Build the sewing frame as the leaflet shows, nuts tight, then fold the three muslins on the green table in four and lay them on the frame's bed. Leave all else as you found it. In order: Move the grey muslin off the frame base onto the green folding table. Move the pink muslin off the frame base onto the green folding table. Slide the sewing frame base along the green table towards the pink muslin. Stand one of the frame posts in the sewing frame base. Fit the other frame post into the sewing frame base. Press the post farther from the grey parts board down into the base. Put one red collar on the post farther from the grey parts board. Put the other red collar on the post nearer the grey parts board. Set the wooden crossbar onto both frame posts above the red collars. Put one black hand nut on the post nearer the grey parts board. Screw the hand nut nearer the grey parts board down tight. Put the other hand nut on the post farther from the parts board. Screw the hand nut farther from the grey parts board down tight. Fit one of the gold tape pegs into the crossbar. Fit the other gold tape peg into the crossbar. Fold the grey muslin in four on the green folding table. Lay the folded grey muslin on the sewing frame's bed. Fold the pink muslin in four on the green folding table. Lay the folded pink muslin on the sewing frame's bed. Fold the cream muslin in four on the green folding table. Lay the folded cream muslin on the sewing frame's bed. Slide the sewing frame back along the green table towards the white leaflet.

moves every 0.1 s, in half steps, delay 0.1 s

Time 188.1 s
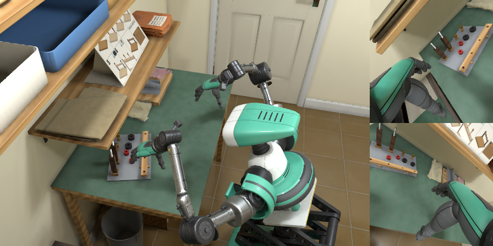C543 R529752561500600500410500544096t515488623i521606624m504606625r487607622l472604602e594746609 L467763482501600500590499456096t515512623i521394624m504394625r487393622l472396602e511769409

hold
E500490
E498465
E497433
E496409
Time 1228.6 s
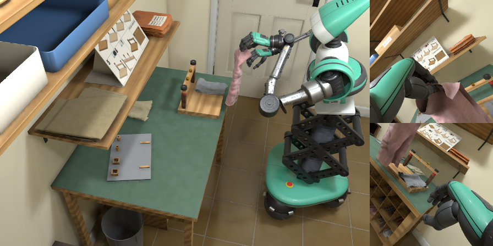C543 R606799707445582483422443476029t515525624i521569625m504569625r488570622l473571609e728748744 L574726637432572513571569486000t515461625i522448626m504449626r488453621l472451609e598759562

B498487500
B499491500
hold
hold
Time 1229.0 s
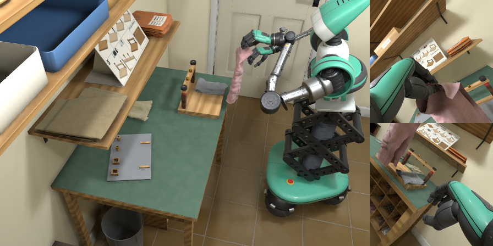C543 R608799712445582483422443476029t515525624i521569625m504569625r488570622l473571609e730748750 L576726642432572513571569486000t515461625i522448626m504449626r488453621l472451609e601759567

hold
hold
hold
hold
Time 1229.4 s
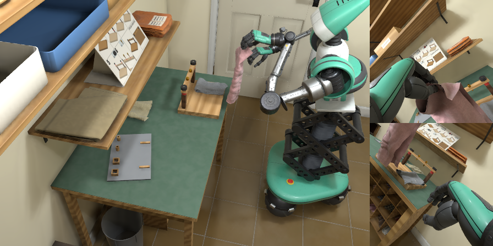C543 R608799712445582484422443476029t515525624i521569625m504569625r488570622l473571609e730748750 L576726641432572513571569486000t515461625i522448626m504449626r488453621l472451609e601759567

hold
hold
hold
hold
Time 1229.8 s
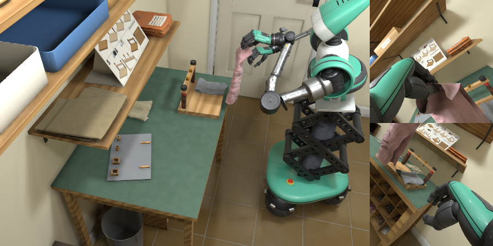C543 R608799712445582483422443476029t515525624i521569625m504569625r488570622l473571609e730748750 L576726641432572513571569486000t515461625i522448626m504449626r488453621l472451609e601759567

hold
hold
hold
hold
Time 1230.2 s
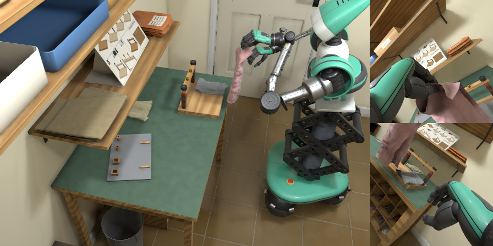C543 R608799712445582483422443476029t515525624i521569625m504569625r488570622l473571609e730748750 L576726641432572513571569486000t515461625i522448626m504449626r488453621l472451609e601759567

hold
hold
L502506500
L504514499
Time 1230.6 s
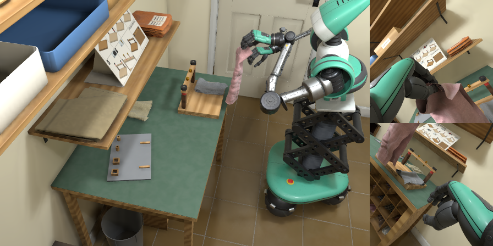C543 R608799712445582483422443476029t515525624i521569625m504569625r488570622l473571609e730748750 L576726641432572513571569486000t515461625i522448626m504449626r488453621l472451609e601759567

L506522499500500502500
L506526501
L504526501500500502500
L500524502500500502500
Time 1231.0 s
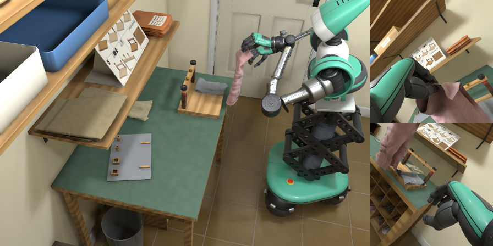C543 R608799712445582483422443476029t515525624i521569625m504569625r488570622l473571609e730748750 L577730641431571513570570486000t515461625i522448626m504449626r488453621l472451609e602761566

L489518504
L477510506
L465508508
L459506509
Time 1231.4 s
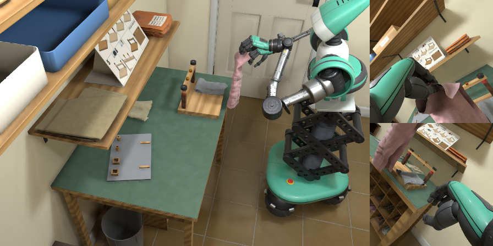C543 R608799712445582483422443476029t515525624i521569625m504569625r488570622l473571609e730748750 L574734642431571513569571486000t515461625i522448626m504449626r488453621l472451609e603764564

L461504511
L465502510e499496494
L467502508
L465502508
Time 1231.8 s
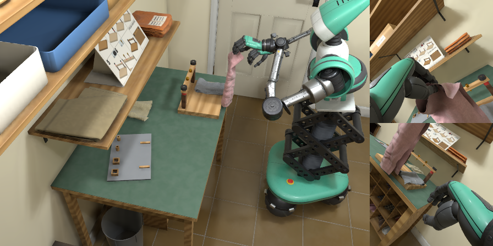C543 R608799712445582483422443476029t515525624i521569625m504569625r488570622l473571609e730748750 L566735645431571513570570486000t515461625i522448626m504449626r488453621l472451609e604764563

L465504508
L467504510
L467502510
L467502510
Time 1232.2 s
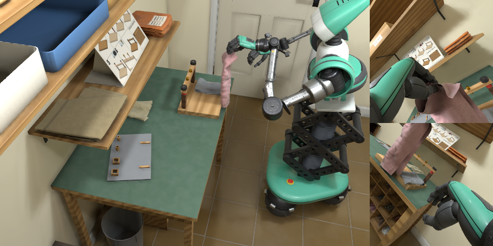C543 R608799712445582484422443476029t515525624i521569625m504569625r488570622l473571609e730748750 L559736646431571513570570486000t515461625i522448626m504449626r488453621l472451609e604764563

L467500508
L467502508
L465502508
L465502508e496492503
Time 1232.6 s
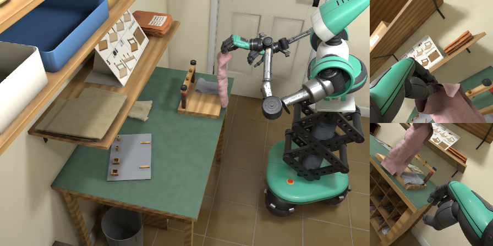C543 R608799712445582484422443476029t515525624i521569625m504569625r488570622l473571609e730748750 L552736648431571513570570486000t515461625i522448626m504449626r488453621l472451609e603764564

L467500508
L467500508
L471502507
L475502506
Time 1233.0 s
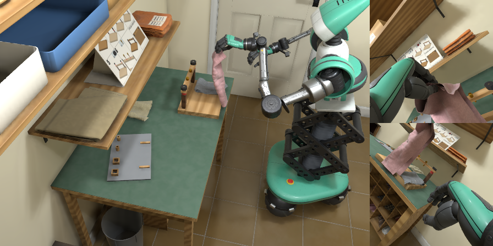C543 R608799712445582484422443476029t515525624i521569625m504569625r488570622l473571609e730748750 L544737650431571513570570486000t515461625i522448626m504449626r488453621l472451609e603763565

L481500505
L487498504
hold
L498500500
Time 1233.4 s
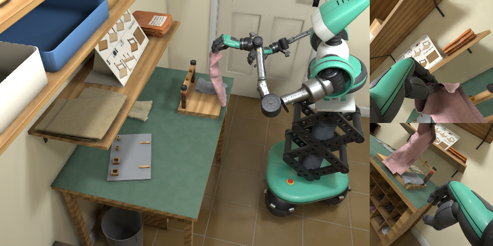C543 R608799712445582484422443476029t515525624i521569625m504569625r488570622l473571609e730748750 L541737651431571513570570486000t515461625i522448626m504449626r488453621l472451609e602762566

hold
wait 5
L506498497500498500500
L511496494500496500500
L521494492500494500500
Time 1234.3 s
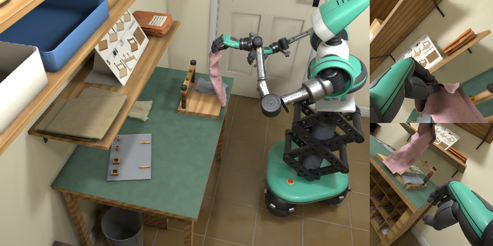C543 R608799712445582483422443476029t515525624i521569625m504569625r488570622l473571609e730748750 L541737651431571513570570487000t515461625i522448626m504449626r488453621l472451609e602762566

L527492491500492500500
L531492491500490498500
L531492491500490498500e495494509
L531494491500488500500e495492509
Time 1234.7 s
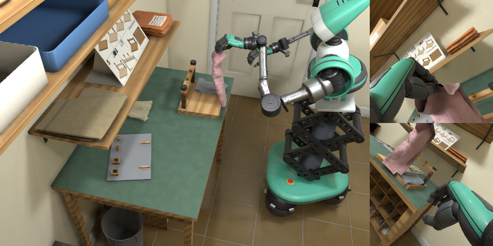C543 R608799712445582483422443476029t515525624i521569625m504569625r488570622l473571609e730748750 L546736649430571510570570490000t515461625i522448626m504449626r488453621l472451609e602762567

L531494491500488500500
L533492490500490498500
L533494490500490498500
L530494489500488498500
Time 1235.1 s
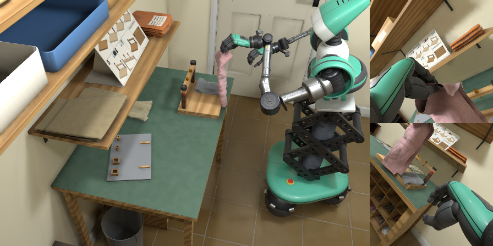C543 R608799712445582483422443476029t515525624i521569625m504569625r488570622l473571609e730748750 L552735647430571504571570496000t515461625i522448626m504449626r488453621l472451609e601761569

L531496491500486498500
L531494491500486498500
L531496491500484500500
L533494492500484500500e507522541
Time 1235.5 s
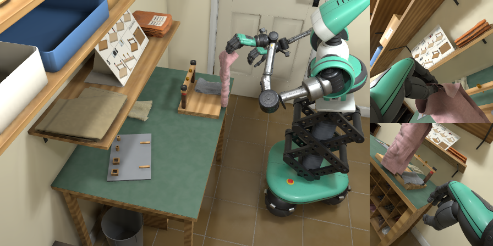C543 R608799712445582483422443476029t515525624i521569625m504569625r488570622l473571609e730748750 L559734644431572498572569502000t515461625i522448626m504449626r488453621l472451609e601761573

L533494492500484500500e534576581
L530496489500484498500e550590591
L526498487500484498500e550570579
L521496490500486500500e538540556
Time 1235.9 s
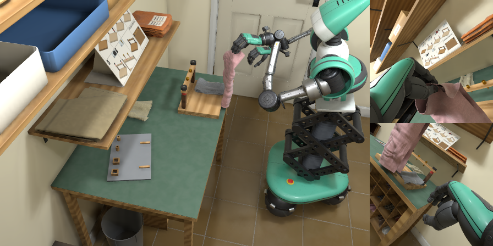C543 R608799712445582484422443476029t515525624i521569625m504569625r488570622l473571609e730748750 L565733642432573491572569510000t515461625i522448626m504449626r488453621l472451609e606772586

L515498493500490500500e525526538
L507500495e513512518
L502500498
hold
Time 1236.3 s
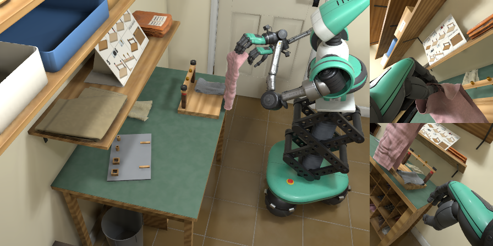C543 R608799712445582483422443476029t515525624i521569625m504569625r488570622l473571609e730748750 L569733641433573486572568515000t515461625i522448626m504449626r488453621l472451609e612778595

hold
hold
hold
hold
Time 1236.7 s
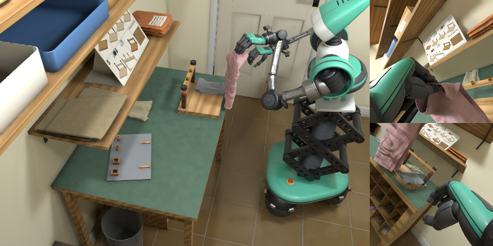C543 R608799712445582483422443476029t515525624i521569625m504569625r488570622l473571609e730748750 L569733641433573486571568515000t515461625i522448626m504449626r488453621l472451609e612778595

hold
hold
hold
hold
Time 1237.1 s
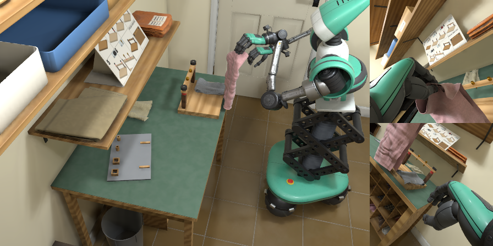C543 R608799712445582483422443476029t515525624i521569625m504569625r488570622l473571609e730748750 L569733641433573486571568515000t515461625i522448626m504449626r488453621l472451609e612778595

hold
hold
hold
hold
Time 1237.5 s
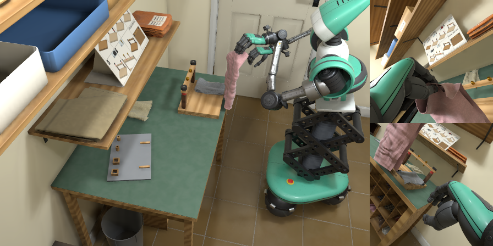C543 R608799712445582483422443476029t515525624i521569625m504569625r488570622l473571609e730748750 L569733641433573486571568515000t515461625i522448626m504449626r488453621l472451609e612778595

L496500501
L492500503
L485502505
L481502505
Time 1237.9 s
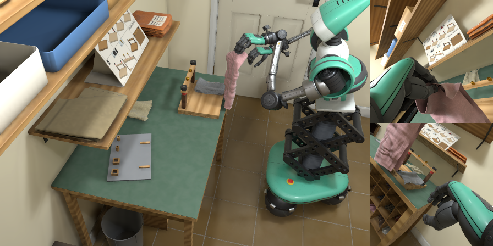C543 R608799712445582483422443476029t515525624i521569625m504569625r488570622l473571609e730748750 L568733641433573486572568515000t515461625i522448626m504449626r488453621l472451609e612778595

L477504508
L473504509500500502500
L473504509
L473504509
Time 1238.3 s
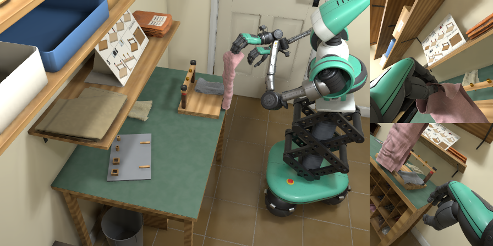C543 R608799712445582483422443476029t515525624i521569625m504569625r488570622l473571609e730748750 L563734642433573486571568515000t515461625i522448626m504449626r488453621l472451609e612778595

L473502509500500502500
L473502509
L473502509498502502500
L473504509498504502500
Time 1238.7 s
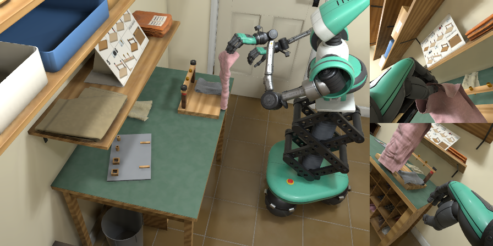C543 R608799712445582483422443476029t515525624i521569625m504569625r488570622l473571609e730748750 L557734644432572486571569515000t515461625i522448626m504449626r488453621l472451609e612778595

L473504507500504502500
L475504508500506502500
L475504508500506502500
L473504509500506502500
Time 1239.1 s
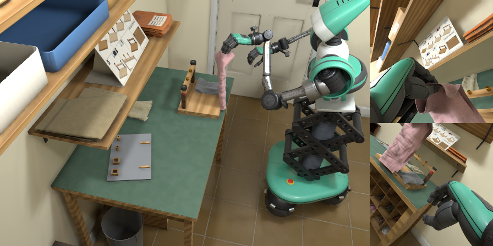C543 R608799712445582483422443476029t515525624i521569625m504569625r488570622l473571609e730748750 L552735646431571487570570513000t515461625i522448626m504449626r488453621l472451609e612778594

L473502509500508502500e494496489
L473502509500510500500
L475502506500512500500e493494481
L475502506500514500500e490494475
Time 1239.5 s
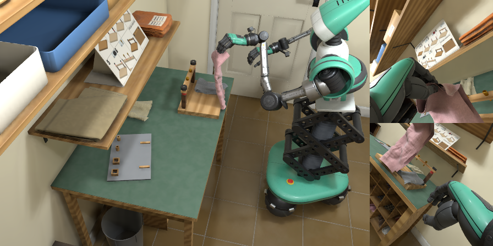C543 R608799712445582483422443476029t515525624i521569625m504569625r488570622l473571609e730748750 L546736648430571491570570509000t515461625i522448626m504449626r488453621l472451609e611777593

L475500506500516502500e489492471
L477500506500516500500e489492473
L483498505500512500500e490490475
L488500502500508500500e490492479
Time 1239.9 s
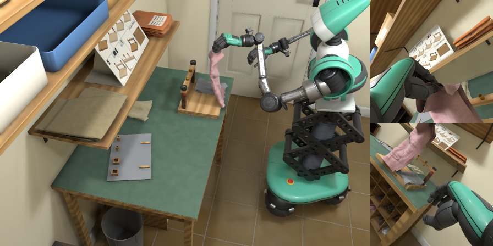C543 R608799712445582483422443476029t515525624i521569625m504569625r488570622l473571609e730748750 L541736650429571498571571502000t515461625i522448626m504449626r488453621l472451609e609775588

Le496494487
L498500500500502500500
hold
hold
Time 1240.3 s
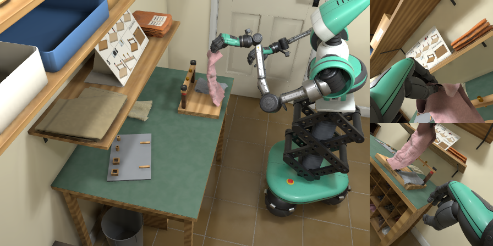C543 R608799712445582483422443476029t515525624i521569625m504569625r488570622l473571609e730748750 L539736650429571501571571499000t515461625i522448626m504449626r488453621l472451609e608774585

hold
hold
hold
L502498500
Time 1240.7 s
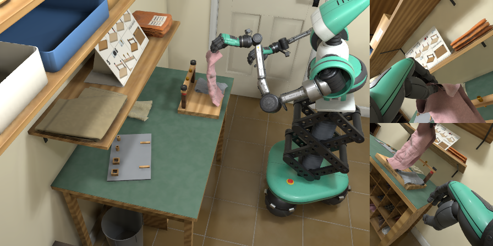C543 R608799712445582483422443476029t515525624i521569625m504569625r488570622l473571609e730748750 L539737650429571501571571499000t515461625i522448626m504449626r488453621l472451609e608774585

hold
hold
hold
L496500503500502500500
L493502505500504500500
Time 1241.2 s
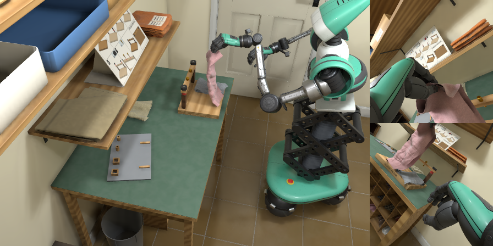C543 R608799712445582483422443476029t515525624i521569625m504569625r488570622l473571609e730748750 L539737651429571501571571499000t515461625i522448626m504449626r488453621l472451609e608774585

L487504506500504500500
L483508507500506500500
L480508512500508500500
L478510512500510500500
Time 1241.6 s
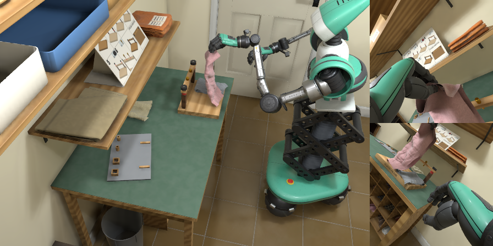C543 R608799712445582483422443476029t515525624i521569625m504569625r488570622l473571609e730748750 L536738652430571504571571496000t515461625i522448626m504449626r488453621l472451609e608774585

L476512512500510500500
L475514510500508500500
L478514512500508500500
L478514512500508502500
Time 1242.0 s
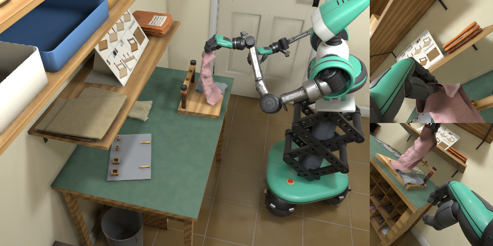C543 R608799712445582484422443476029t515525624i521569625m504569625r488570622l473571609e730748750 L531741655430571508571570491000t515461625i522448626m504449626r488453621l472451609e608774584

L478516512500508502500
L479518510500506500500
L479520510500506500500
L479520510500508500500
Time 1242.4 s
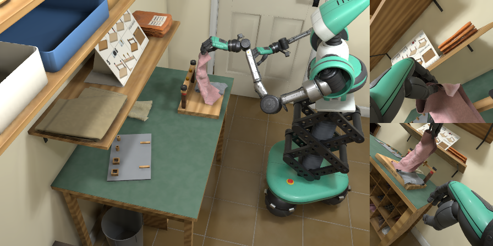C543 R608799712445582484422443476029t515525624i521569625m504569625r488570622l473571609e730748750 L527744658430571511570571488000t515461625i522448626m504449626r488453621l472451609e608775584

L481522509500506500500
L483520507500504500500
L483522509500504500500
L481524507
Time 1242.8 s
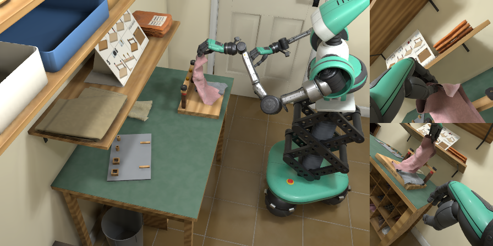C543 R608799712445582484422443476029t515525624i521569625m504569625r488570622l473571609e730748750 L523749660431571514569571485000t515461625i522448626m504449626r488453621l472451609e608775583

L481526507
L483526507500502500500
L487526506
L490526502e501504492
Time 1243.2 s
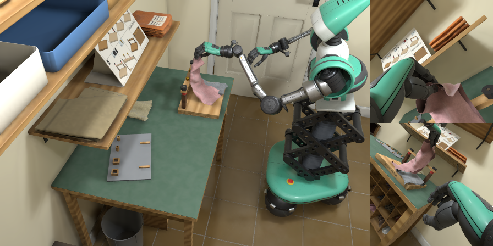C543 R608799712445582483422443476029t515525624i521569625m504569625r488570622l473571609e730748750 L519754661431571515569570484000t515461625i522448626m504449626r488453621l472451609e609776584

L496526501
L498528500
L500526500
L500522500
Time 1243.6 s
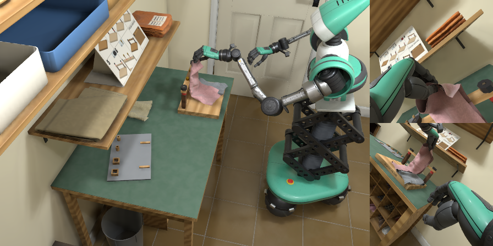C543 R608799712445582483422443476029t515525624i521569625m504569625r488570622l473571609e730748750 L518760662431571515569571484000t515461625i522448626m504449626r488453621l472451609e609777583

L500518500
L500514500
hold
hold
